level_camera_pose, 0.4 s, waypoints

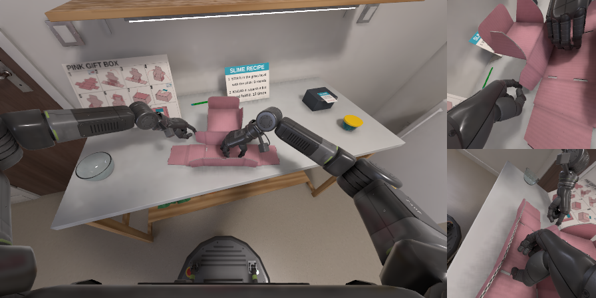R 43 515 371, 0 100 1, -100 0 10, 36, tips 16 20 124, 21 71 125, 4 71 125, -13 73 122, -27 74 110. L -180 507 448, -1 100 0, -65 -1 -76, 0, tips 33 -78 95, 29 -110 121, 5 -40 64, -10 -37 59, -22 -37 55. Base. Head 0 48. Camera 1332, 0 79 62, 100 0 0
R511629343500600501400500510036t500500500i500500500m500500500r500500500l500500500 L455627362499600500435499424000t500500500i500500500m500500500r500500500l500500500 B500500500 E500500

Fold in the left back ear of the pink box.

R511632342500600501400500509019t500513498i500495499m500497499 L455627363t500500499r500500501 E501501
